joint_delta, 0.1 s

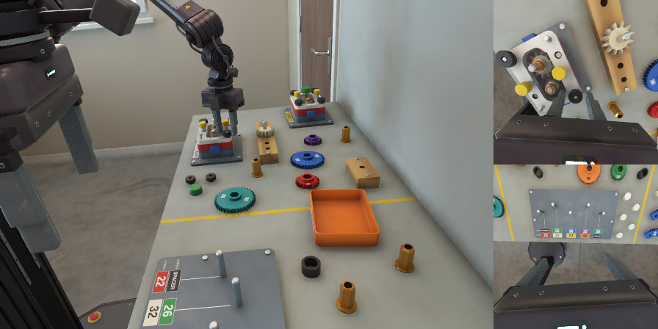R joints 14 137 -9 117 -74 44 113, 340 -437 313, 0 0 -100, 0 -100 0, 110. L joints 116 28 -135 96 -56 20 -150, 513 181 90, 0 0 -100, 82 -57 0, 39. Torso joints 765. Base. Camera 483 -712 470, 8 87 -49, 99 -14 -9

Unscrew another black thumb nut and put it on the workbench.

R501498499501501498501500 L483504513495491487496478 T501 B500500500
